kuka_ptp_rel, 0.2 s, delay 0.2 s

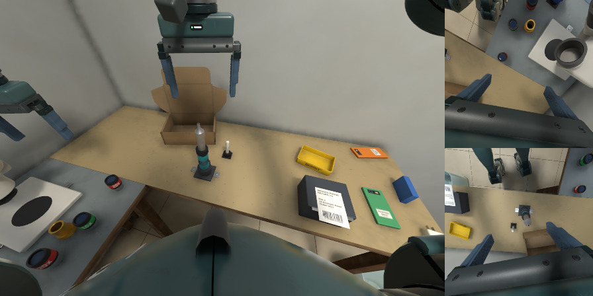R joints 125 8 -95 78 -56 97 -109, 416 23 343, 0 0 -100, 0 100 0, 110. L joints -21 116 25 98 114 -88 18, 408 430 243, 0 0 -100, 0 100 0, 110. Torso joints 311. Base. Head -2 46. Camera 110 -3 480, 70 -3 -71, -4 -100 0

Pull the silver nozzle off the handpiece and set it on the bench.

R: PTP_REL {A1 0.51, A2 -0.45, A3 -0.23, A4 -1.03, A5 0.50, A6 0.33, A7 2.47}
R: GRIP(70.0)
